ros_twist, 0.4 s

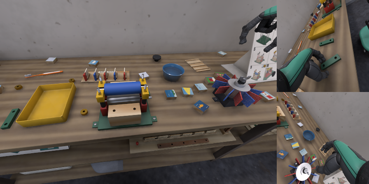R 497 -454 244, 0 0 -100, 91 42 0, 57, tips 15 11 125, 24 82 126, 6 83 126, -10 40 66, -21 40 59. L 435 552 15, 0 0 -100, -55 84 0, 38, tips 15 -21 124, 23 -74 126, 6 -73 125, -10 -40 66, -22 -39 60. Base. Head -7 36. Camera 161 -11 394, 70 -10 -71, -12 -99 2

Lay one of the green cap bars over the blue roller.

right_twist: {linear: {x: 0.000, y: 0.000, z: 0.000}, angular: {x: 0.00, y: 0.00, z: 0.00}}
right_gripper: {position: 0.057}
right_thumb: {thumb_x: 0.000, thumb_y: 0.000, thumb_z: 0.000}
right_index: {index_x: 0.000, index_y: 0.000, index_z: 0.000}
right_middle: {middle_x: 0.000, middle_y: 0.000, middle_z: 0.000}
right_ring: {ring_x: 0.000, ring_y: 0.000, ring_z: 0.000}
right_little: {little_x: 0.000, little_y: 0.000, little_z: 0.000}
left_twist: {linear: {x: 0.000, y: 0.000, z: 0.000}, angular: {x: 0.00, y: 0.00, z: 0.00}}
left_gripper: {position: 0.026}
left_thumb: {thumb_x: 0.000, thumb_y: -0.013, thumb_z: 0.000}
left_index: {index_x: 0.000, index_y: 0.018, index_z: -0.001}
left_middle: {middle_x: 0.000, middle_y: 0.015, middle_z: -0.001}
left_ring: {ring_x: 0.000, ring_y: 0.000, ring_z: 0.000}
left_little: {little_x: 0.000, little_y: 0.000, little_z: 0.000}
cmd_vel: {linear: {x: 0.000, y: 0.000}, angular: {z: 0.000}}
head: {pan: 0.00, tilt: 0.00}
